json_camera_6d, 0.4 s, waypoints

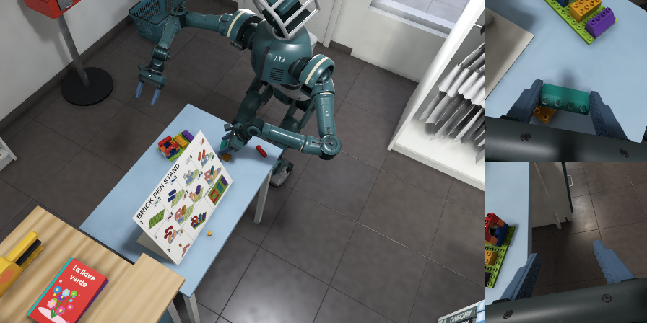R -434 -282 1736, -36 90 23, -89 -41 20, 72. L -84 -71 1686, -65 32 69, 17 -82 54, 62. Base. Camera 1447, 5 -54 -84
{"right": {"position": [-0.434, -0.282, 1.736], "rotation": [-0.277, 0.131, -0.952, -0.891, -0.407, 0.203], "gripper": 0.072}, "left": {"position": [-0.084, -0.071, 1.686], "rotation": [-0.741, -0.468, -0.482, 0.166, -0.822, 0.544], "gripper": 0.062}, "base": [0.000, 0.000, 0.000]}

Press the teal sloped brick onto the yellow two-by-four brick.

{"right": {"position": [-0.434, -0.282, 1.736], "rotation": [-0.277, 0.131, -0.952, -0.891, -0.406, 0.203], "gripper": 0.072}, "left": {"position": [-0.174, -0.103, 1.695], "rotation": [-0.724, -0.172, -0.668, -0.273, -0.818, 0.506], "gripper": 0.054}, "base": [0.000, 0.000, 0.000]}
